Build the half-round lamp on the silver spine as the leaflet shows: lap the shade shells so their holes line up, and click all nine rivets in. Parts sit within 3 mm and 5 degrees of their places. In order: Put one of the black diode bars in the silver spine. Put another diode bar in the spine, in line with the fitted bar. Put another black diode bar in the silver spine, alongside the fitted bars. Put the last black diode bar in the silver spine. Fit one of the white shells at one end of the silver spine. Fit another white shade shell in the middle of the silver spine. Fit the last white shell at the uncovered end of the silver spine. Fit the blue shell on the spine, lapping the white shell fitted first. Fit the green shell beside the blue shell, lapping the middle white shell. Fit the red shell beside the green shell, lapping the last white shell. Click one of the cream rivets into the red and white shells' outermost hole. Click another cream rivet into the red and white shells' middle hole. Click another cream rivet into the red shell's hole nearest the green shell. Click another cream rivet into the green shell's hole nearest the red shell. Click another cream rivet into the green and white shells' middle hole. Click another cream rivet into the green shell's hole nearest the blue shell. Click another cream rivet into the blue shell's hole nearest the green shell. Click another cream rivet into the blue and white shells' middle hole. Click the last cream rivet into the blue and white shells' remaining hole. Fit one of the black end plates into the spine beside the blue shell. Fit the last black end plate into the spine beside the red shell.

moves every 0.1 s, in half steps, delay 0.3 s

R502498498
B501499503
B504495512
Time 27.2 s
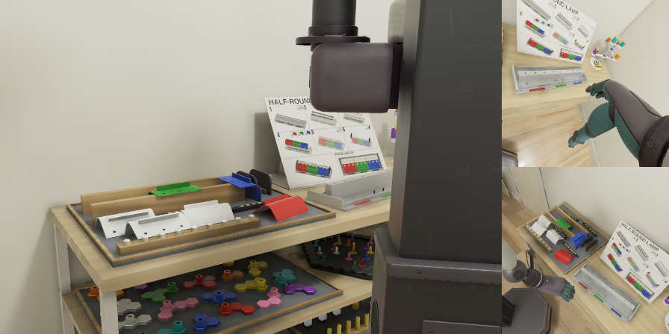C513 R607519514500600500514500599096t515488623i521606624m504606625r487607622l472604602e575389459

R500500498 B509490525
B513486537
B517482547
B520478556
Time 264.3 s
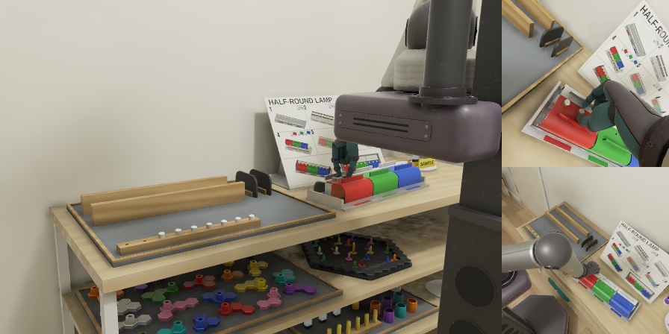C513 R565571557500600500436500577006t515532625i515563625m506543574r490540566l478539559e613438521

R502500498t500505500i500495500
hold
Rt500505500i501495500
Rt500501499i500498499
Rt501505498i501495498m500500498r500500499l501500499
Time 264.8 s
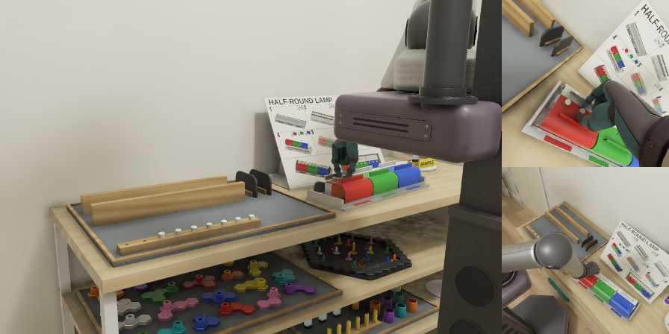C513 R565572557500600500436500577003t515534625i515561626m506543574r490540566l478539559e613438522

Rm500500497r500500497l501500498
Rt500505499i501495499m500500497l501500497
R500498498m500500497r500500497
Rt500504499m500500497r500501498l500500498
R500496498r500501498l500501498
hold
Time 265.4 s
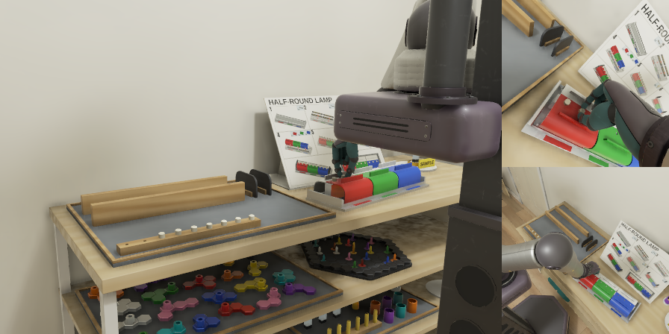C513 R565572557500600500436500577001t515535624i516560625m506543572r490540563l479539557e613438522

hold
R500496498
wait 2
Rt500502499i500497499
Rt500499500i500500499
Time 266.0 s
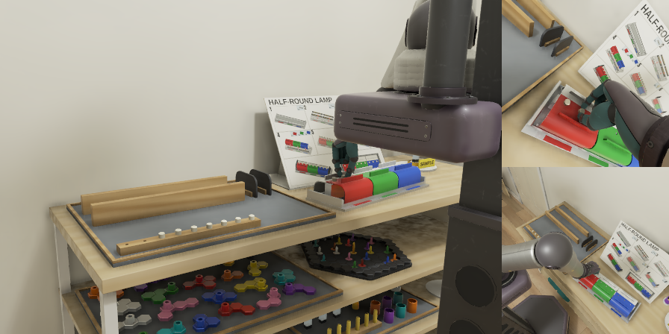C513 R565571557500600500436500577001t515535624i516559626m506543569r490541561l479540555e613438521

R502500498t500498500i500502500
R502500498t500496500i500505500
Rt500495500i499506500m500500501r500500501l500500501
Ri499504500m500500502r500500502l500499502
Rr500499503l500498503
Rm500500502r500499503l501499503
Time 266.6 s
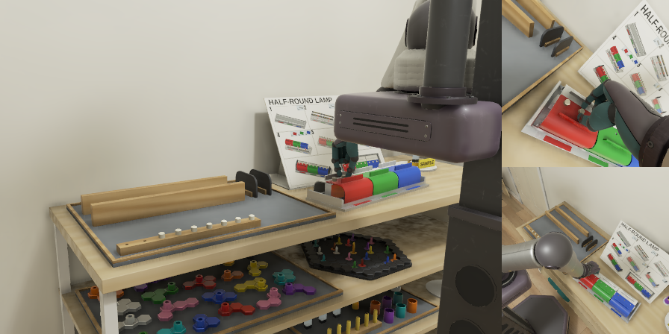C513 R565571557500600500436500577006t515532624i516562625m506543569r490541561l479540555e613438521

Rm500500502r500500502
R500498498m500500502r500500502
R500496498t501498500m500500502l500500501
Ri500499500
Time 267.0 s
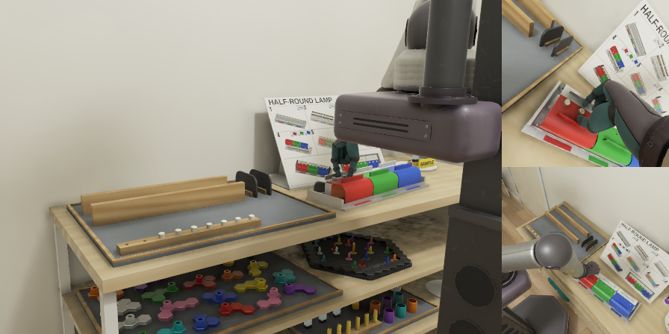C513 R565571557500600500436500577010t515530624i515565626m507543572r490540565l479539559e613438521

R495488493
R488480486
R465476469t500499501
R439482447500502500500
R413490427500504500500t500501500
